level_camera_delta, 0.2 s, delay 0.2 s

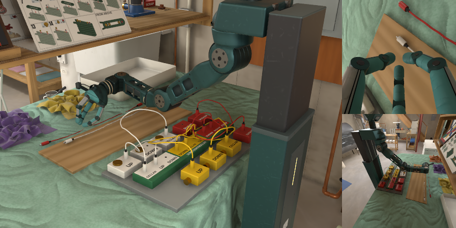R -340 674 1392, -48 71 -52, 48 71 53, 15, tips 0 -16 153, 14 8 152, -14 8 152. Base. Camera 1549, 1 42 91, 100 -2 0

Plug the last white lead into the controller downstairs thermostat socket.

R500514500500500500501t500500500i500500500m500500500 B500500500
